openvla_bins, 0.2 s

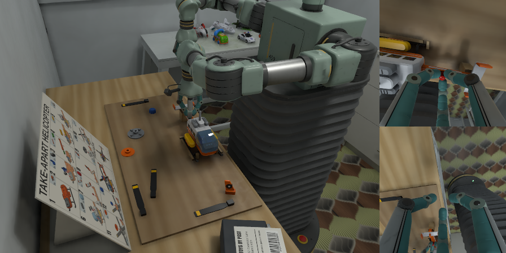R -17 -298 1317, -2 81 58, 95 19 -23, 29, tips 0 -23 147, 20 11 146, -19 11 147. L -1 -50 1103, -2 81 58, -87 -30 39, 10, tips 0 11 147, 11 -7 146, -12 -7 146. Base. Camera 686, 2 -81 -58

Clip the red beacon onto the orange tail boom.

128 128 128 128 128 128 52 128 128 128 128 128 128 128 128 128 128 126 127 128 128 128 0 128 130 130 131 126 130 124 126 130 128 128 128
